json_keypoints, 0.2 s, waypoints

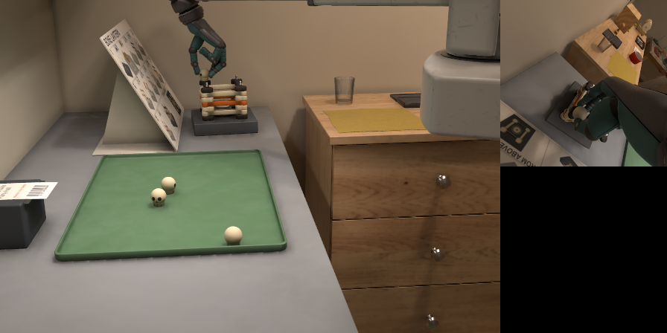R 759 -319 141, 21 12 -97, -83 -51 -24, 20, tips 14 30 121, 23 66 123, 5 64 122, -8 28 64, -17 31 57. Base. Camera -7 1170 431, 38 -87 -31, -92 -39 -2
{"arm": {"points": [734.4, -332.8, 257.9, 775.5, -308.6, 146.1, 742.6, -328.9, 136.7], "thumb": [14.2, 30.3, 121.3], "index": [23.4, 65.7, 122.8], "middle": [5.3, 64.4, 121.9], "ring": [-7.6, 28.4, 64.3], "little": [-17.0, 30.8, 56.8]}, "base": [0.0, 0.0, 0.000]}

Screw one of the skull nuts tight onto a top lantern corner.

{"arm": {"points": [735.5, -334.3, 258.0, 775.8, -307.5, 146.3, 742.4, -330.3, 136.5], "thumb": [14.2, 29.2, 121.3], "index": [23.4, 66.7, 122.8], "middle": [5.5, 65.5, 121.9], "ring": [-7.8, 28.6, 63.6], "little": [-16.1, 30.9, 58.2]}, "base": [0.2, 0.1, 0.000]}
